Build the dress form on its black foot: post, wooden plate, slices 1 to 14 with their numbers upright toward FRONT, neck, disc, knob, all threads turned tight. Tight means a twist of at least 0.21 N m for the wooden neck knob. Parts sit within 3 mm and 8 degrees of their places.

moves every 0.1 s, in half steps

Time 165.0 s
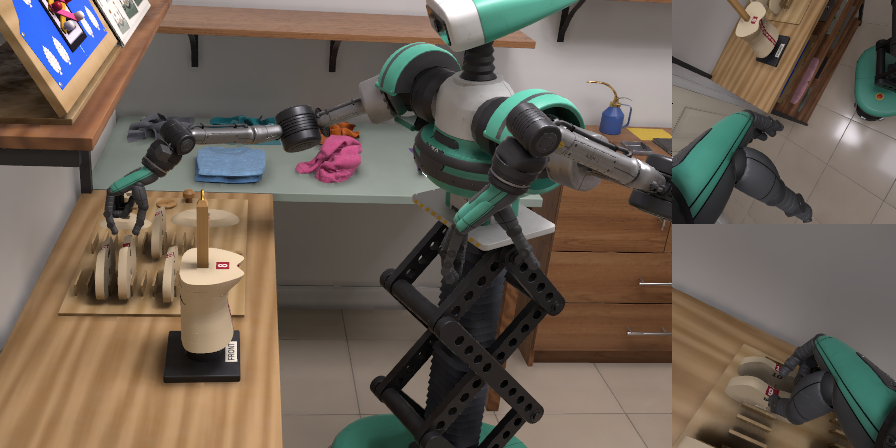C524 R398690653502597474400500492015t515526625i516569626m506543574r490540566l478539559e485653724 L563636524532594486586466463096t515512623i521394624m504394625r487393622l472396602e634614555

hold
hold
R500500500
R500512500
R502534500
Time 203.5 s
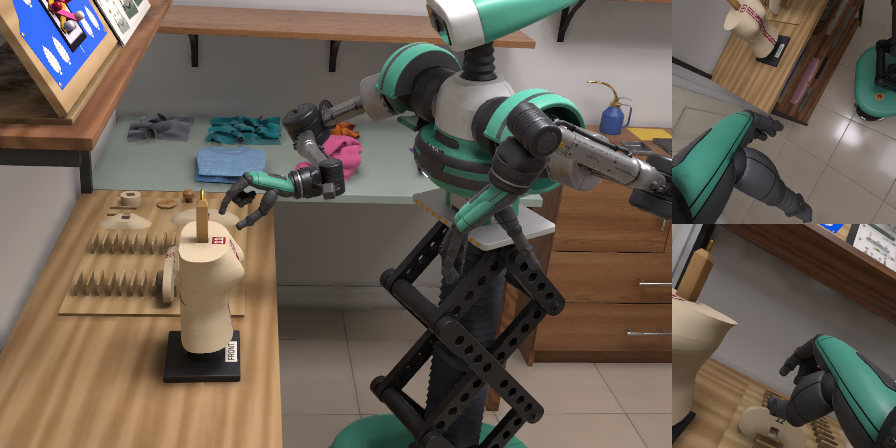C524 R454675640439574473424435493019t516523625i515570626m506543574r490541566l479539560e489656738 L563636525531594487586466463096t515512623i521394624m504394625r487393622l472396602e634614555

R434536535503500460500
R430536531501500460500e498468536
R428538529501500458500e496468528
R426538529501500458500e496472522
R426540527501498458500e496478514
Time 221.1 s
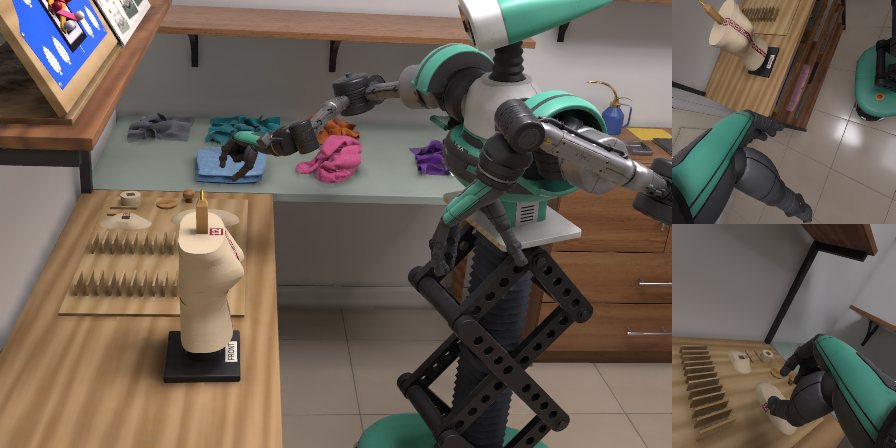C524 R445676712453587514436455562018t516524624i515570625m507544574r490540566l478539559e517642767 L560636528529594483581466452096t515512623i521394624m504394625r487393622l472396602e634614550

R459536587484538488500
R461542583484536490500
R461546581482536490500
R463552578482538492500e500504498
R465556576482538492500e496506494
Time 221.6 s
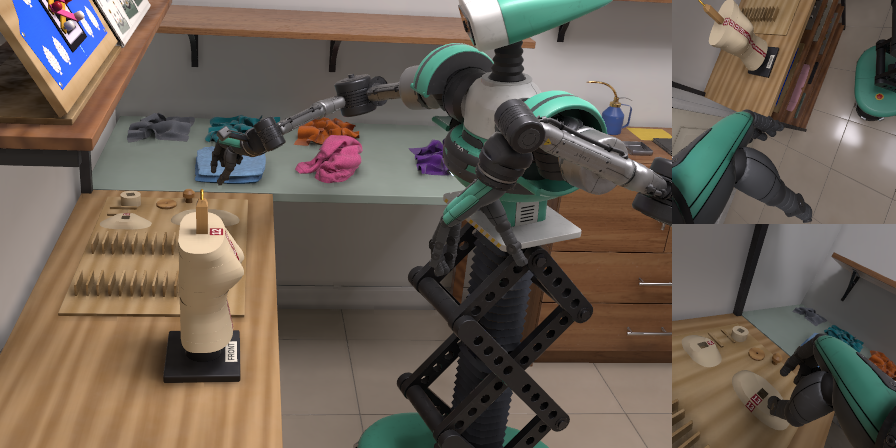C524 R436688733465593514457471586018t516524624i515570625m507544574r490540566l478539559e519643769 L560636528530594483581466452096t515512623i521394624m504394625r487393622l472396602e634614550

R467562574482538494500e496510490
R467568572482538494500
R469570568482536496500
R473572562482534496500
R479558550484528498500
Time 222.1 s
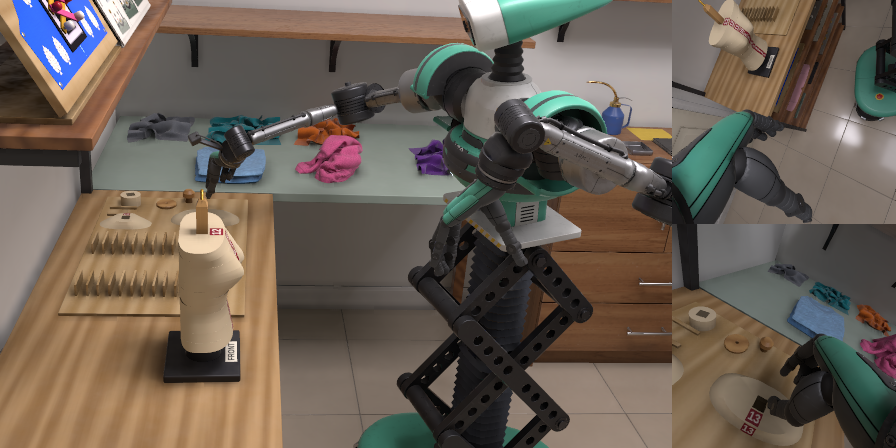C524 R429706750473596508485487598018t516524624i515570625m507544574r490540566l478539559e517647764 L559636528530594483581466452096t515512623i521394624m504394625r487393622l472396602e634614550

R484542534488520500500
R494522518494510500500
hold
hold
R500498500
hold
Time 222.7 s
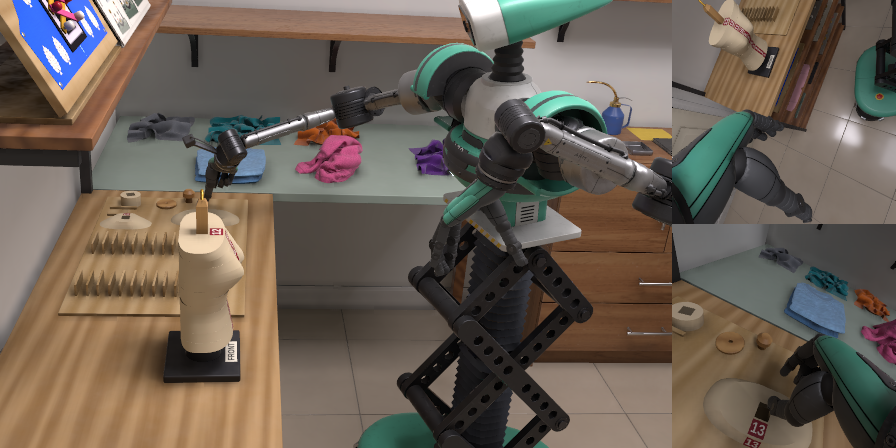C524 R427710753474596506492491599018t516524624i515570625m507544574r490540566l478539559e517649762 L560636528530594483581466452096t515512623i521394624m504394625r487393622l472396602e634614550

R498512500
R498532498
R500548496
R500550496
R500538498
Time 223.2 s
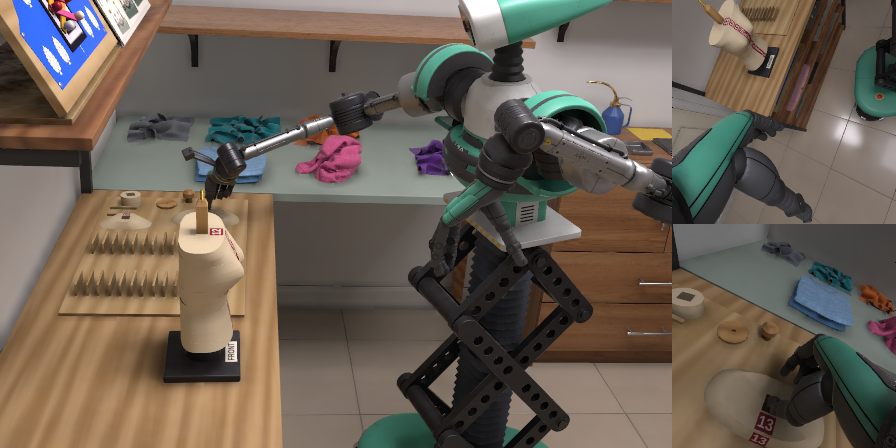C524 R427719752474596506492491599018t516524624i515570625m507544574r490540566l478539559e516652759 L559636528530594483581466452096t515512623i521394624m504394625r487393622l472396602e634614550

R502520500
hold
hold
hold
Rt499505500i500495500
hold
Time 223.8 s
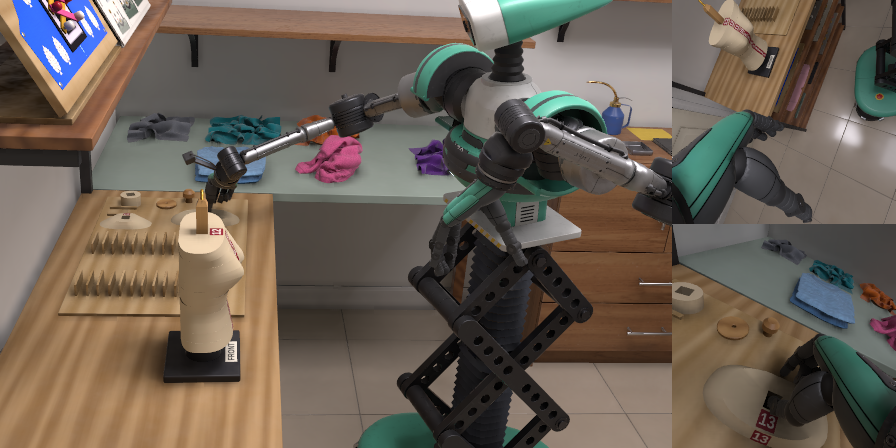C524 R427720753474596506492491599016t515525624i515569625m507544574r490540566l478539559e517653759 L560636528530594483581466452096t515512623i521394624m504394625r487393622l472396602e634614550

Rt500505500i500495500
Rt500505500i500495500
Rt500503499i500496499
Rt501508498i502491498m500500498r500500499l501500499
Rt501513496i502487496m500500497r500500497l501500497
Rt501514496i502486496m500500497
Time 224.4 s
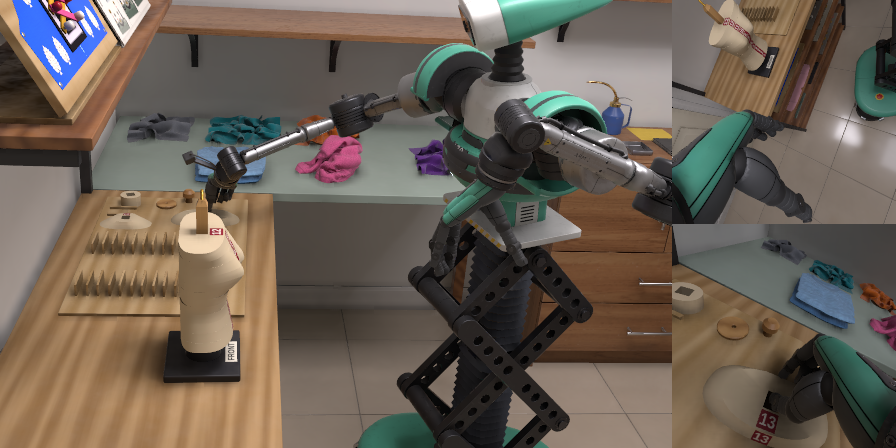C524 R427720753474596506492491599010t515529624i515564626m507544573r490540564l479539558e517653759 L559636528530594483581466452096t515512623i521394624m504394625r487393622l472396602e634614550

Rt501515496i502485496m500500497r500500497
Rm500500497r500500497l501501497
Rm500500497
Ri502486495m500500497r500500497
Rm500500497r500501497l500500498
hold
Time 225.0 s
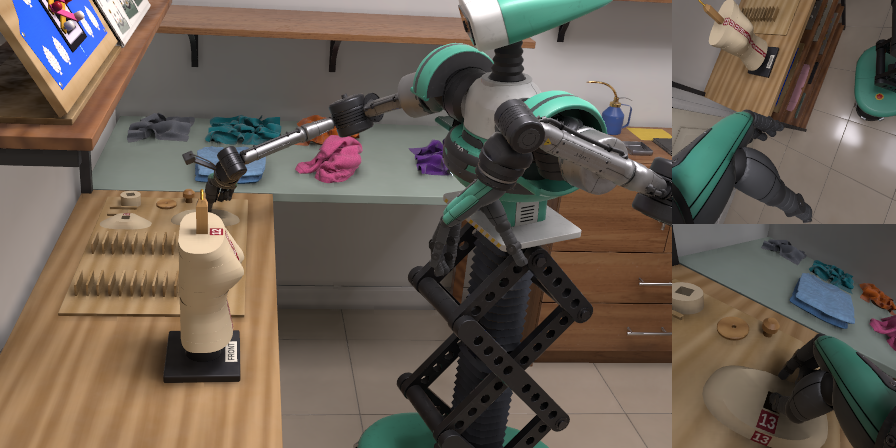C524 R427720753474596506492491599010t515529624i515563625m507544567r490540559l479540554e516653759 L559636528530594483581466452096t515512623i521394624m504394625r487393622l472396602e634614550

R500494500m500500497r500501498l500500498
R500488500
R500480500m500500497r499501498l500501499
R498472500
R496452490e494480508
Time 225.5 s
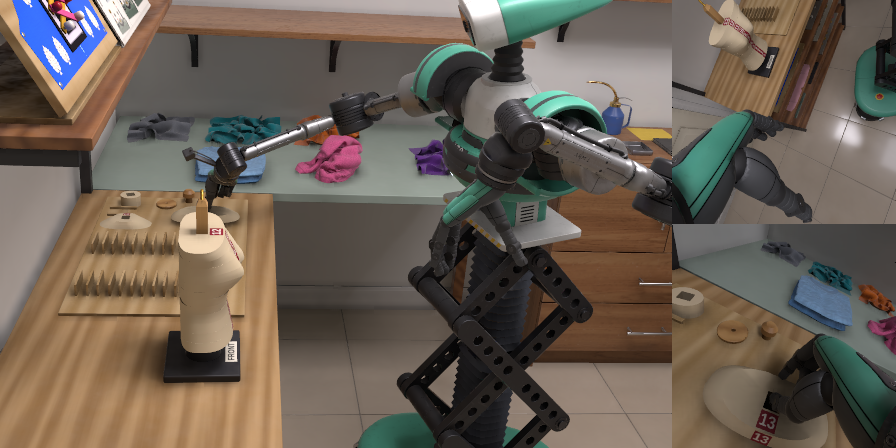C524 R427717752473596506492491599010t515529624i515563625m507544563r490541556l479541552e517652760 L559636528530594483581466452096t515512623i521394624m504394625r487393622l472396602e634614550

R494436474m499501499r500502499l500501499e488478500
R487436440500502500500e478486476
R481450410e467496446
R477470388500502500500
R474486382
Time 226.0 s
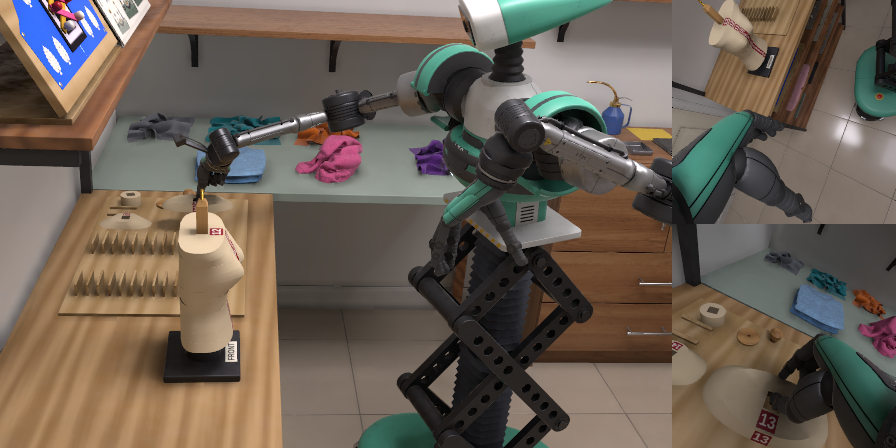C524 R423704736473596507493491599010t515529624i515563625m506545562r490543556l478542551e510649751 L560636528530594483581466452096t515512623i521394624m504394625r487393622l472396602e634614550

R474502382500502500500
R475510388500502500500
R481522410
R487532436
R494538464500502500500
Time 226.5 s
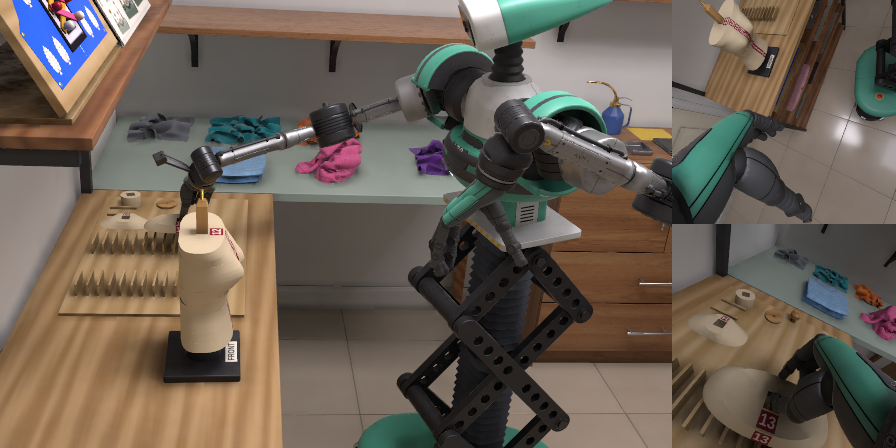C524 R418708712474596507494491599010t515529624i515563625m506545562r490543556l478542551e504650726 L559636528530594483581466452096t515512623i521394624m504394625r487393622l472396602e634614550

R496536482
R498524494
R500510500t502512497i502490497
Rt500504499i500497499
Rt500499500i500501500
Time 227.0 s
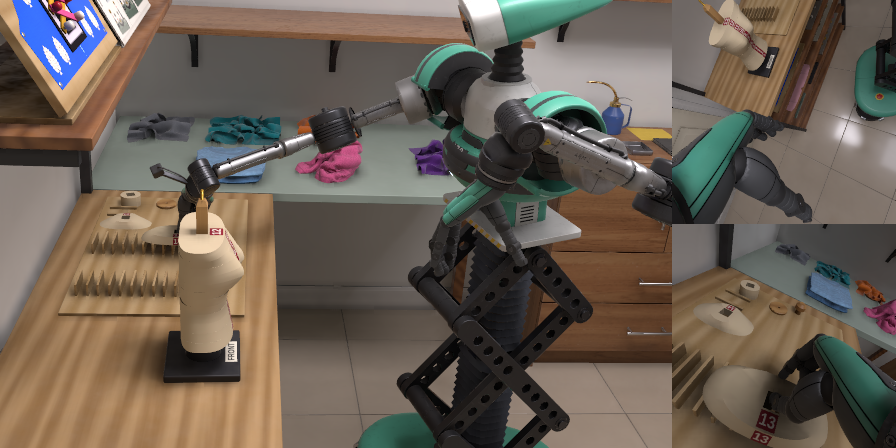C524 R417713710474596508495491599011t515529624i515564625m506545562r490543556l478542551e505651720 L559636528530594483581466452096t515512623i521394624m504394625r487393622l472396602e634614550

Rt500498500i500501500
Rt500498500i500501500
Rt500498500i500502500
Rt500497500i500503500
Ri500503500m500500502r500499502l500499501
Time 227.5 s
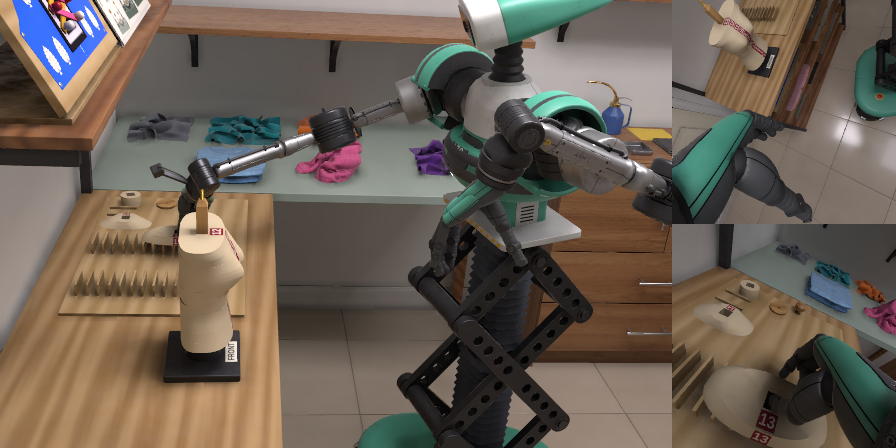C524 R417713710474596507495491599015t515526624i515567626m506545562r490543556l478542551e505651720 L559636528530594483581466452096t515512623i521394624m504394625r487393622l472396602e634614550

Rm500499507r500498504l500499504
Rm500498507r500497505l501498506
Rm500499506r500499506
Rm500501504l500500502
Rm500501504r500501503l500500502
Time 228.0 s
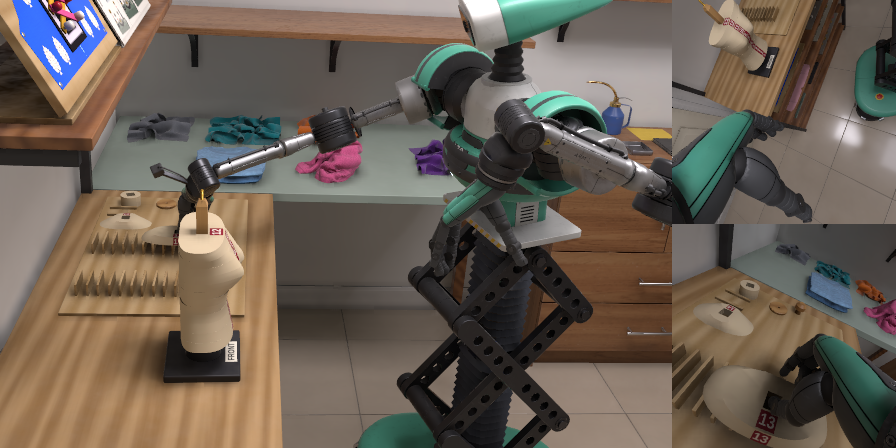C524 R417713710474596507495491599017t515524624i515569626m506543570r490541563l478540557e505651720 L559636528530594483581466452096t515512623i521394624m504394625r487393622l472396602e634614550

Rm500500502r500500502
Rm500500502r500500502l501499503
Rm500500502
R500488500r500499501
R500468500r500499501
R500456494496498504500t501495500i500505500
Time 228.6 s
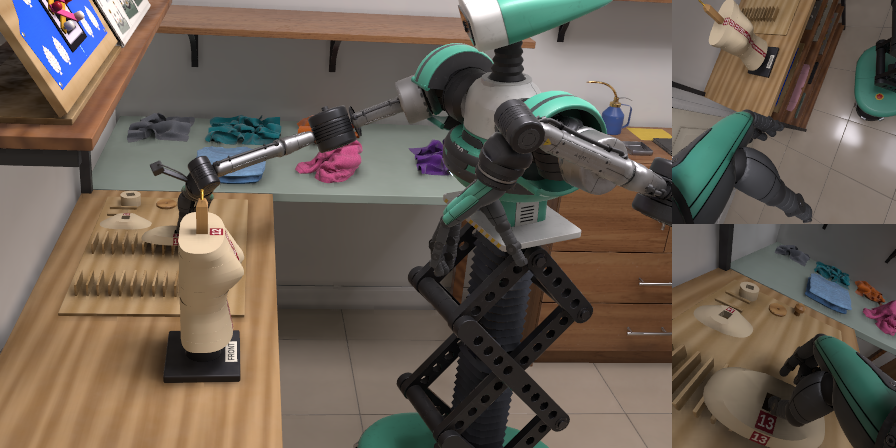C524 R417710710474596507495491599018t515524624i515569626m506544574r490540566l479539560e504650722 L559636528530594483581466452096t515512623i521394624m504394625r487393622l472396602e634614550

R502458480490496508500t501489500i500511500
R506476474488496510500t500485500i500515500e500500534
R504496476486496510500t500483500i500517500e502504526
R502508486490498508500t500482500i500517500
Rt500482499i500517499
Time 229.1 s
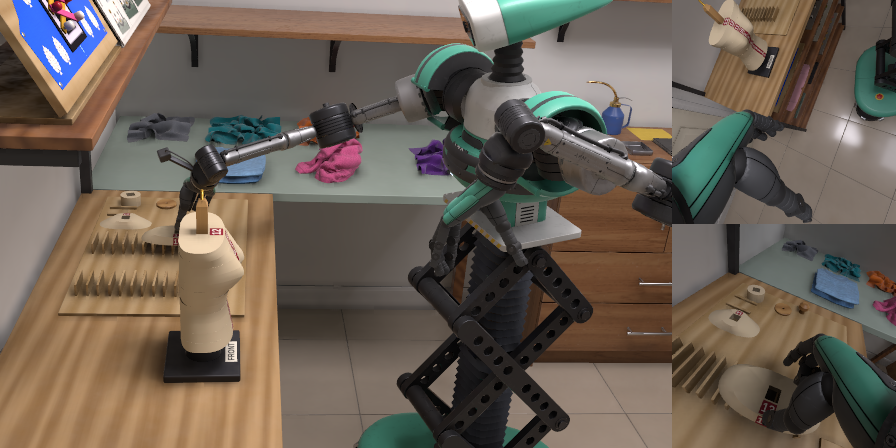C524 R418706705467594498493500600049t515504625i515591626m506544574r490540566l479539560e505651728 L559636528530594483581466452096t515512623i521394624m504394625r487393622l472396602e634614550

R502502498t500487499i500512499
hold
hold
hold
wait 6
R500522500
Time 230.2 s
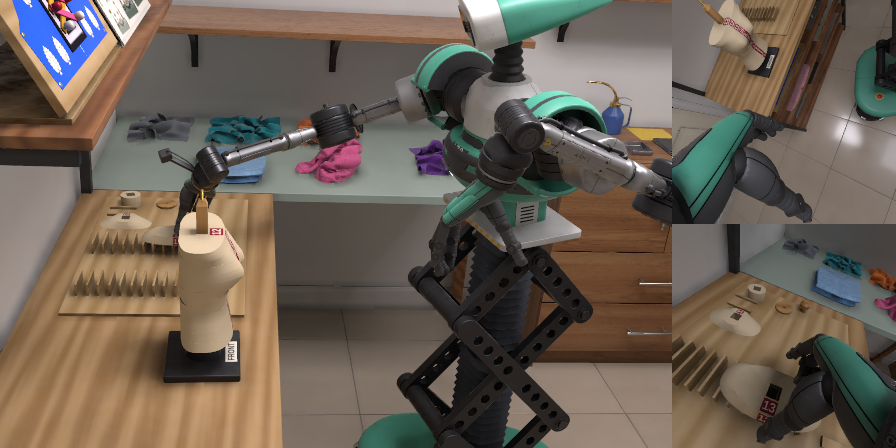C524 R418706704466594498493500600067t515490624i515602625m506544574r490540566l479539560e505651729 L560636528530594483581466452096t515512623i521394624m504394625r487393622l472396602e634614550

R500544500
R500558500
R500550498
R500530500
R502512500
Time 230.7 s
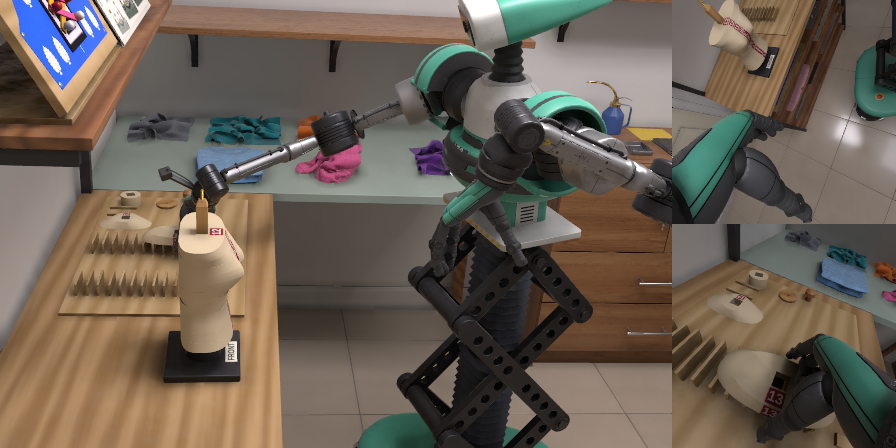C524 R418717704466594498492500600067t515490624i515602625m506544574r490540566l479539560e506654724 L559636528530594483581466452096t515512623i521394624m504394625r487393622l472396602e634614550

hold
Rt500505501i500498501
Rt500507501i500495501
Ri500496500
Rt500504500i500496500
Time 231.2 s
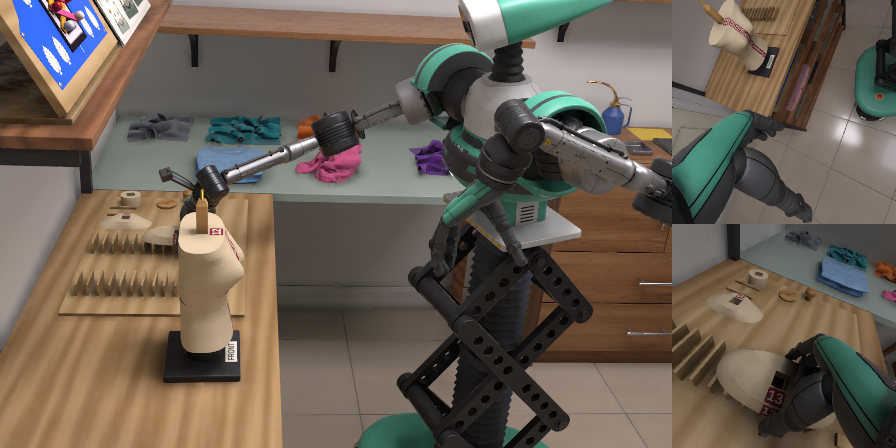C524 R418717704466594498492500600059t515497625i515597626m506544574r490540566l479539560e506654725 L559636528530594483581466452096t515512623i521394624m504394625r487393622l472396602e634614550

Rt500503500i500497500
Rt500503500i500496500
Rt500503500i500496500
Rt500503500i500497500
Rt500501500i500499500
Rt500508501i500492501m500500498r500501498l500501498
R500498500t500515501i500485501m500500497r500500497l501500497
Rt501517501i501483501m500500497r500500497l501500497
Rt500517500i501483500m500500497r500500497l501500497
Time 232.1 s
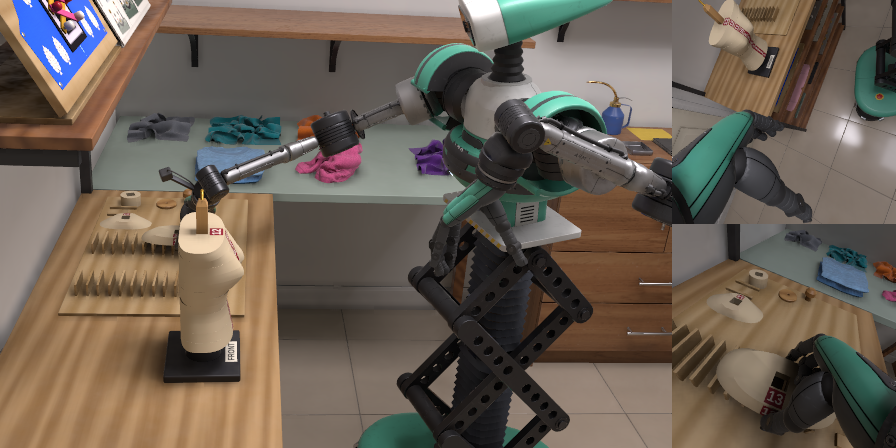C524 R418717704466594498492500600051t515502625i515591626m506544572r490540563l479539557e506654725 L560636528530594483581466452096t515512623i521394624m504394625r487393622l472396602e634614550

Rm500500497r500500497
Rm500500497r500500497l500500498
Rm500500497r500500497l500500498
hold
Rt501518500m500500497r500501497l500501498
R500496500
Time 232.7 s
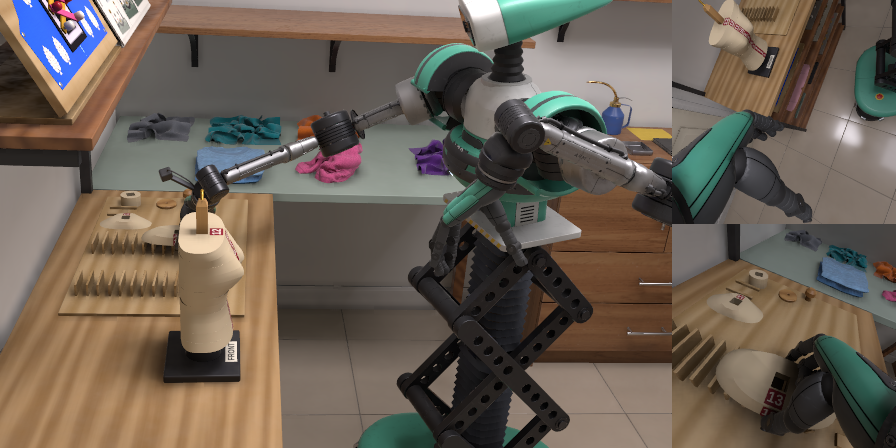C524 R418717704466594498493500600051t515501625i515591626m506544567r491540559l479540553e506654725 L560636528530594483581466452096t515512623i521394624m504394625r487393622l472396602e634614550

R500492500m500500497l500501498
R500484500t501517500r499501499
R500478500
R502464496500498500500m500501499r499501499l500501499
R504442492500496500500
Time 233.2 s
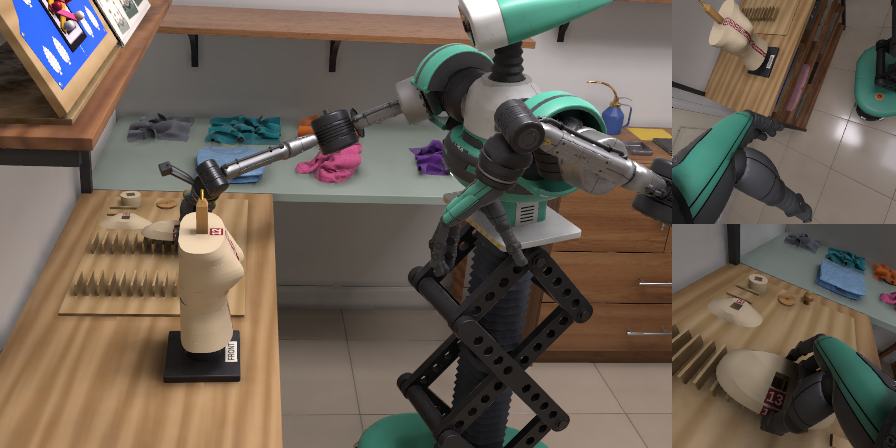C524 R418713704466594498492500600051t515502625i515591626m506544564r490542557l478541551e506653726 L559636528530594483581466452096t515512623i521394624m504394625r487393622l472396602e634614550

R508422480500492500500
R512414468500486500500r500501499e490474526
R517412452500480500500
R521412440500476500500
R525412428500472500500
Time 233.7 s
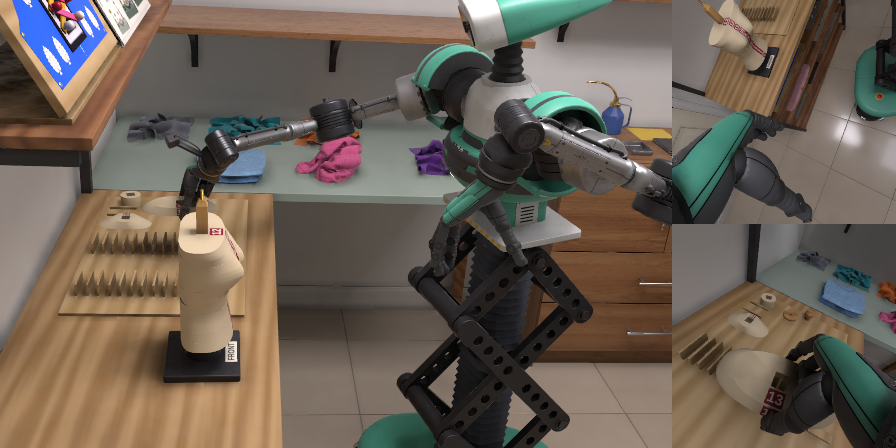C524 R421692695466594493479500598051t515502625i515591626m506545563r490542556l478541551e504648732 L559636528530594483581466452096t515512623i521394624m504394625r487393622l472396602e634614550

R529416422500468500500
R531418416500466500500
R533424414500464500500e490474484
R531424410500464500500e490470478
R533426410500464500500e490470472
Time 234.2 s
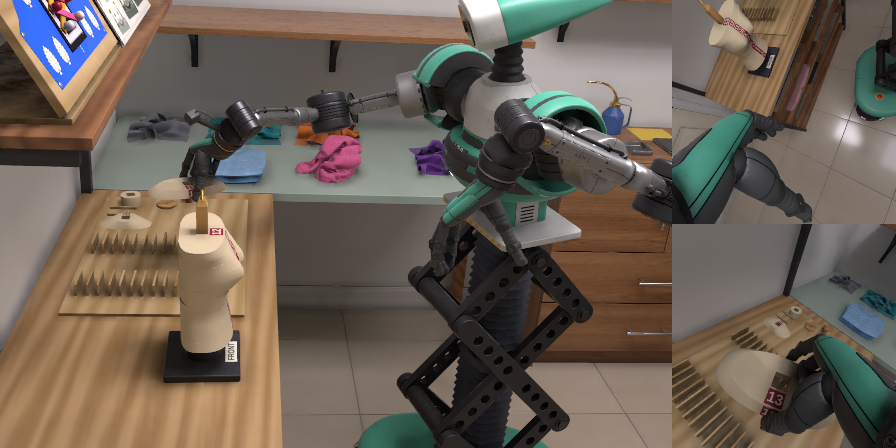C524 R429672673470594484452500588051t515502625i515591626m506545563r490543556l478541551e502642729 L559636528530594483581466452096t515512623i521394624m504394625r487393622l472396602e634614550

R533428410500464500500e490474466
R533428410500464500500e492472464
R531428408498462500500e491470460
R531428406498462500500e495468458
R531432406500462500500e497466452
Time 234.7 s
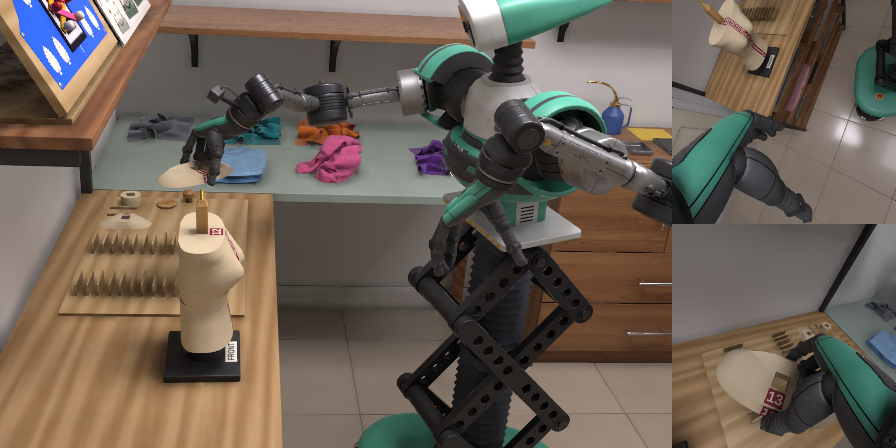C524 R437655650477594475427500568051t515502625i515591626m506545563r490543556l478541551e500635719 L559636528530594483581466452096t515512623i521394624m504394625r487393622l472396602e634614550

R529436404500460500500e499464448
R525442402500458500500e501466448
R523450400500458500500e505468446
R521456400500458500500e509470444
R517462402498458500500e513470444
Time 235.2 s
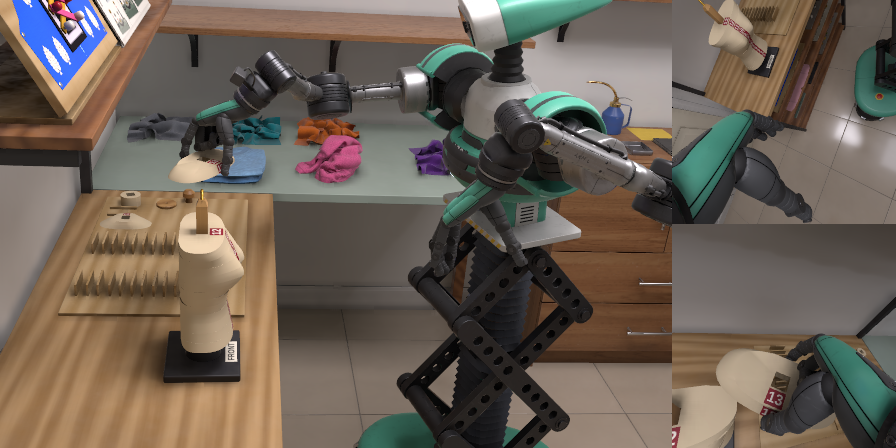C524 R443641625487594469408500538051t515502625i515591626m506545563r490543556l478541551e500626705 L559636528530594483581466452096t515512623i521394624m504394625r487393622l472396602e634614550

R515470404498458502500e515474444
R511478404498458502500e519474442
R509486406500458500500e525476440
R505490408500460500500e529464440
R505494418498464502500e527460450
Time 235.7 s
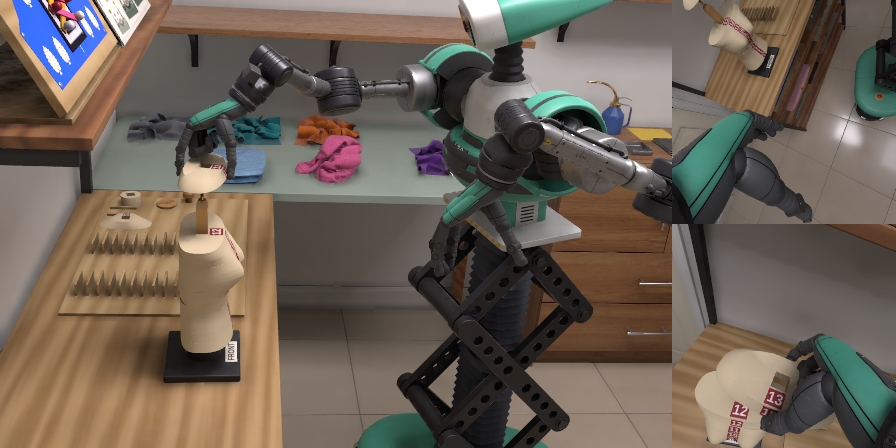C524 R446636601500594467400501503051t515502625i515591626m506545563r490543556l478541551e506619689 L559636528530594483581466452096t515512623i521394624m504394625r487393622l472396602e634614550

R503496438498472502500e525464458
R501496462498484500500e522474472
R500498484498494500500
hold
hold
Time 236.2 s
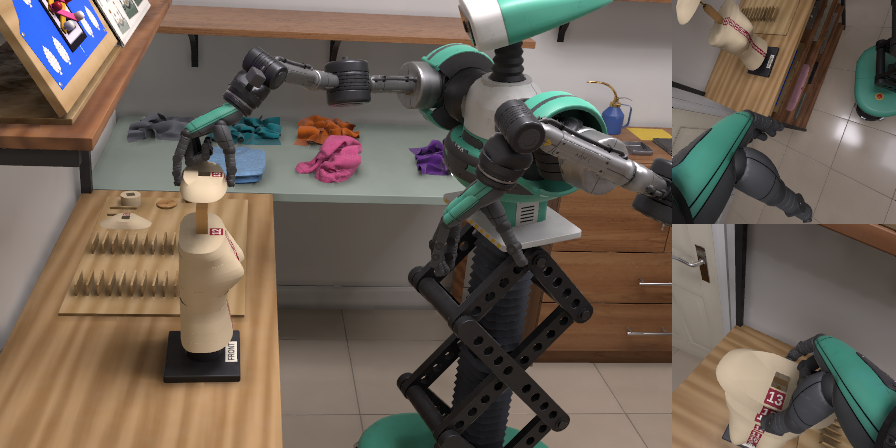C524 R447635591504594466401500490051t515502625i515591626m506545563r490543556l478541551e510613683 L560636528530594483581466452096t515512623i521394624m504394625r487393622l472396602e634614550

Rt502517500r500501500
hold
R498506502
R496520502500504496500
R496532504502506494500e502502500
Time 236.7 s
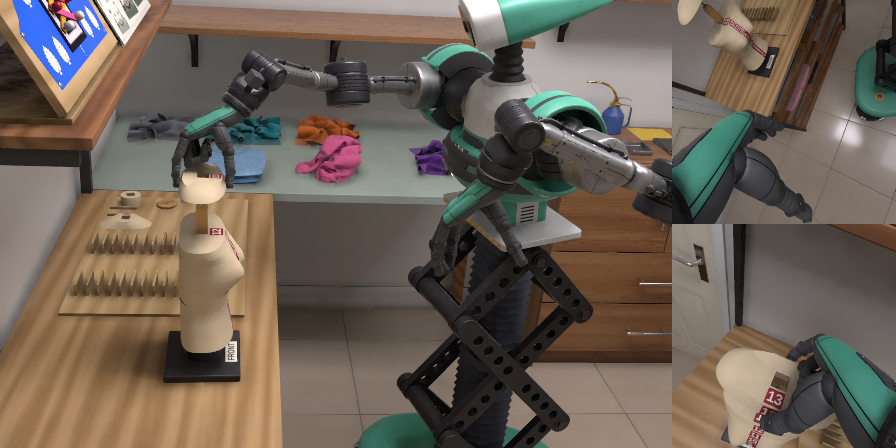C524 R446637592504594466400501491051t516502625i515591626m506545563r490543556l478541551e510614683 L560636528530594483581466452096t515512623i521394624m504394625r487393622l472396602e634614550

R498534502e498496504
R496530502e496498512
R500530502e492502508
R502528500
R500530500
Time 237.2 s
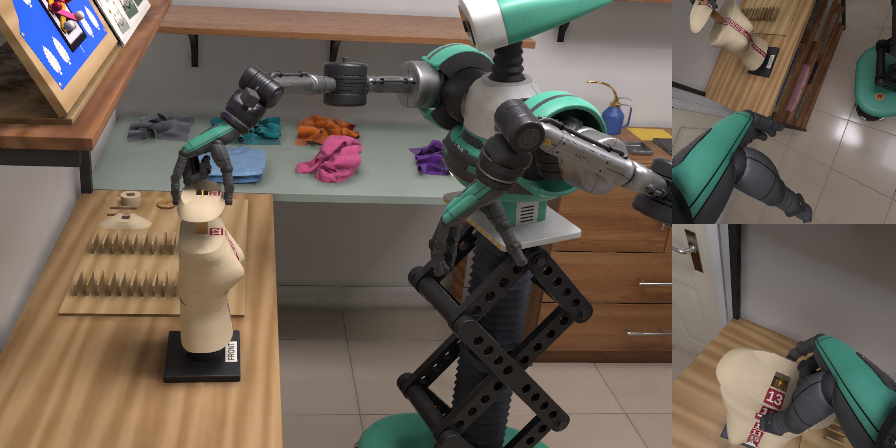C524 R446645592505594467400503492051t516502625i515591626m506545563r490543556l478541551e509614685 L559636528530594483581466452096t515512623i521394624m504394625r487393622l472396602e634614550

R500534500e496510510
R500542500e494506510
R500544500e496508512
R500542500
R500528500
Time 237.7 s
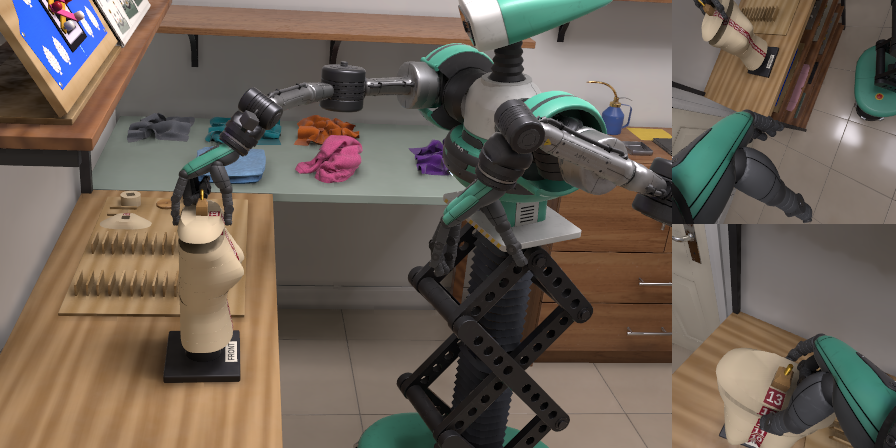C524 R446655592505594467400503492051t516502625i515591626m506545563r490543556l478541551e508617686 L559636528530594483581466452096t515512623i521394624m504394625r487393622l472396602e634614550

R500516502
Rt500509501i500492501
Rt501500500i500499500
Rt500499500i500501500
Rt500498500i500502500
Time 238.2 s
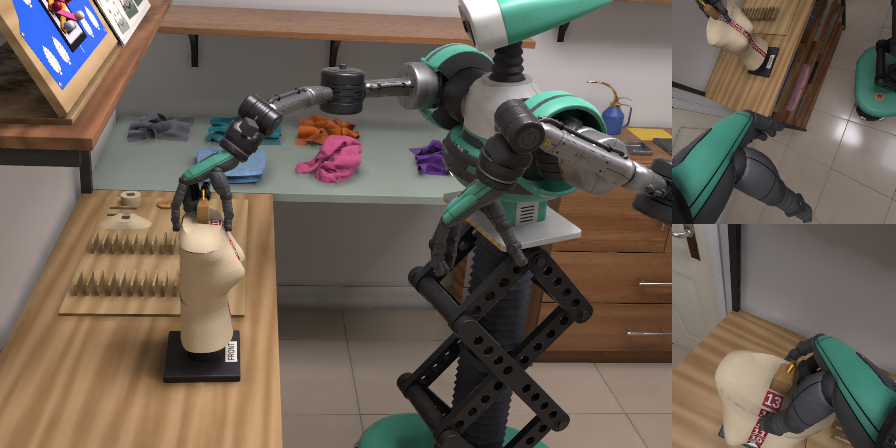C524 R446657592505594467400503492052t516501625i515591626m506545563r490543556l478541551e508618686 L560636528530594483581466452096t515512623i521394624m504394625r487393622l472396602e634614550

Rt500498500i500503500
Rt500496500i500504500m500500501r500499501l500500501
Rt499494500i500507500m500499505r500498504l500499503
Rt499494500m500498507r500499503l501497504
Ri500504500m500499507r500499506l501498505
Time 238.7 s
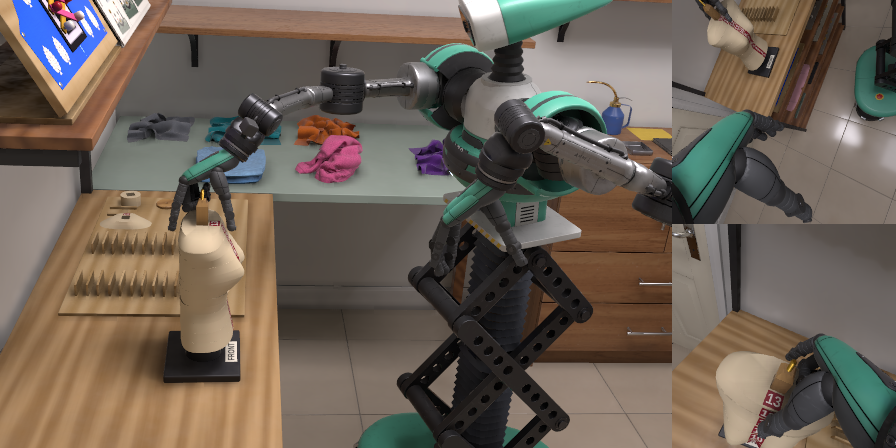C524 R446657592505594467400503492063t515494625i515600625m506544568r490542559l478540553e508618686 L559636528530594483581466452096t515512623i521394624m504394625r487393622l472396602e634614550

Rm500500506l500499503
Rr500500502l500500502
Rr500500502l501500502
Rm500500501r500500502l501500502
Rm500500501
